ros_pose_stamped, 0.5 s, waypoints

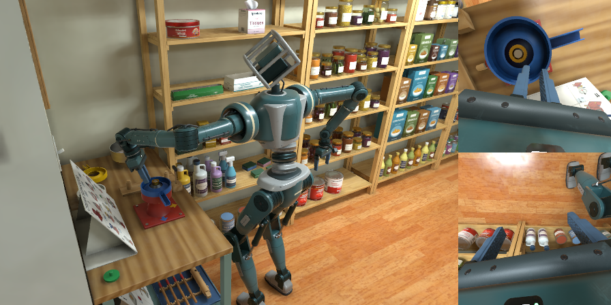R -4 -449 756, 0 0 -100, 0 100 0, 110. L 233 586 981, -24 -23 -94, -72 69 2, 19. Base. Camera -937 1218 1751, 65 -62 -45, -69 -72 0
right_pose: {position: {x: -0.0041, y: -0.4493, z: 0.7558}, orientation: {x: 0.000, y: -1.000, z: -0.002, w: 0.002}}
right_gripper: {position: 0.1100}
left_pose: {position: {x: 0.2329, y: 0.5856, z: 0.9815}, orientation: {x: 0.389, y: -0.906, z: 0.057, w: 0.158}}
left_gripper: {position: 0.0193}
base: {forward: 0.0000, left: 0.0000, turn_left: 0.000}

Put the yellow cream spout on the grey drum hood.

right_pose: {position: {x: -0.0037, y: -0.4489, z: 0.7562}, orientation: {x: 0.000, y: -1.000, z: -0.002, w: 0.003}}
left_pose: {position: {x: 0.3538, y: 0.5516, z: 0.9563}, orientation: {x: 0.654, y: -0.739, z: 0.102, w: 0.130}}
base: {forward: 0.0001, left: 0.0000, turn_left: 0.000}
